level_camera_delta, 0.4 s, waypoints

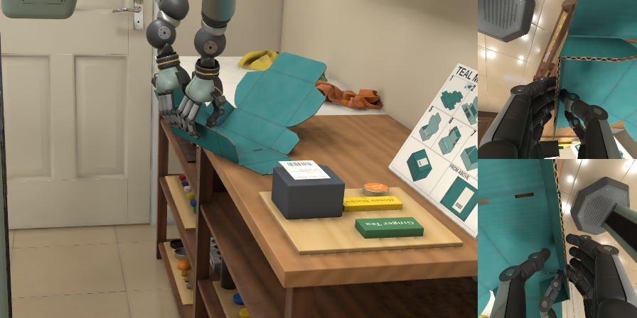R -68 551 1886, -7 98 20, -83 6 -55, 30, tips 0 -21 144, 23 22 146, 0 27 146, -23 27 146. L -115 554 1936, 29 94 -16, 81 -15 57, 0, tips 0 10 143, 23 -5 145, 0 -5 145, -23 -6 145. Base. Camera 1489, 2 32 95, 100 -5 0

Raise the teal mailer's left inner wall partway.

R500498499500500500498t500498500i500498500m500496500r500494500 L500500500500500500500t500478487i500509495m500511495r500513494 B500500500
